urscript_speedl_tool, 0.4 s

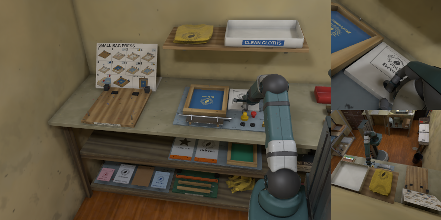R 367 999 1382, -12 99 11, 24 -8 97, 5, tips 18 34 105, 18 63 107, 6 43 69. Base. Camera 1004, -4 57 82, 100 7 0

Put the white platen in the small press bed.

speedl(in_tool([0.015, 0.009, -0.089, 0.17, -0.02, 0.05]), a=5)
rq_move(255)
set_thumb([0.000, 0.000, 0.000])
set_index([0.002, -0.004, 0.000])
set_middle([0.000, 0.000, -0.007])
set_base([0.000, 0.000, 0.000])
